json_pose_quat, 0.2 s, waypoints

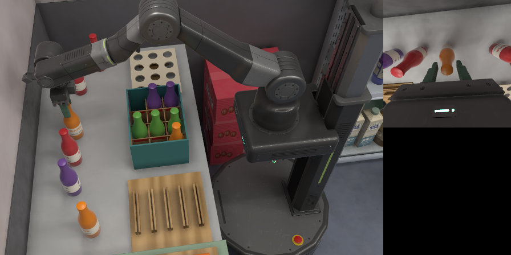R 736 -94 142, 0 0 -100, 0 -100 0, 46. Base. Camera 453 873 1238, -8 -60 -79, -99 14 0
{"arm": {"position": [0.736, -0.094, 0.142], "rotation": [0.000, 1.000, 0.001, 0.001], "gripper": 0.046}, "base": [0.000, 0.000, 0.000]}

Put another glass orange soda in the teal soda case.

{"arm": {"rotation": [0.000, 1.000, 0.001, 0.000], "gripper": 0.006}}
